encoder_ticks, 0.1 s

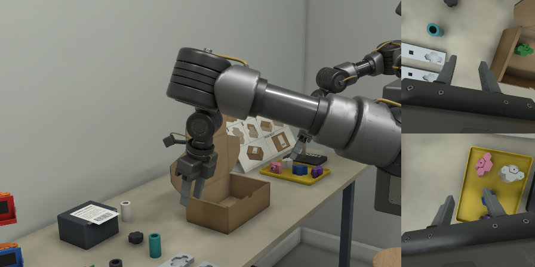R joints 107 55 -117 116 -54 -13 -53, 551 -327 97, 41 15 -90, 34 -94 0, 55. L joints 113 34 -117 108 -67 1 -17, 563 250 137, 24 0 -97, 0 -100 0, 44. Torso joints 675. Base. Camera -123 1111 607, 58 -77 -27, -80 -60 -3
3270,2671,713,3367,1439,1901,1450,55,3337,2430,719,3276,1286,2059,1855,44,675,0,0,2048

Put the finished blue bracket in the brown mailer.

3266,2727,689,3338,1475,1928,1343,55,3337,2430,719,3275,1286,2060,1854,44,674,0,0,2048
